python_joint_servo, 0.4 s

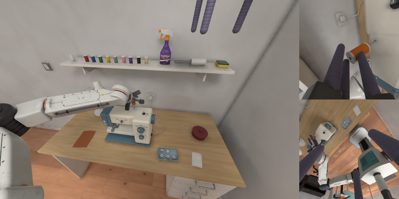R joints 165 1 29 50 62 -161 95, 503 -105 792, 0 0 -100, 0 -100 0, 116. L joints 106 58 81 119 -107 -79 4, 700 209 384, 79 -1 -62, -62 0 -79, 35. Torso joints 760. Camera 142 14 794, 80 12 -59, 14 -99 0
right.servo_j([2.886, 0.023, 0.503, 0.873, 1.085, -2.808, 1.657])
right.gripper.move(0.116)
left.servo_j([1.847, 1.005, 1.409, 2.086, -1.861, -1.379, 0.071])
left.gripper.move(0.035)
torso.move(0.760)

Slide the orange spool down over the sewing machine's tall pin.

right.servo_j([2.885, 0.023, 0.503, 0.872, 1.085, -2.809, 1.657])
left.servo_j([1.824, 1.006, 1.388, 2.091, -1.911, -1.356, 0.088])
left.gripper.move(0.032)
